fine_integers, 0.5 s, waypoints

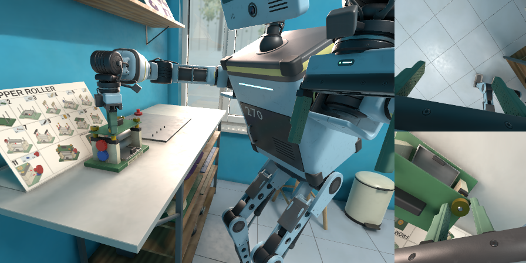R 606 -163 147, 1 0 -100, -14 99 0, 34. L 350 394 267, 19 8 -98, 1 -100 -8, 110. Base. Camera 633 557 370, -40 -86 -32, -91 41 4
60597,-16344,14688,-2143,31276,-57,3396,35037,39435,26735,-30446,-60,-2974,11000,0,0,0

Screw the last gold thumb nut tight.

60596,-16346,14688,-4796,30973,-40,0,35043,39450,26748,-30443,-60,-2967,11000,5,2,2
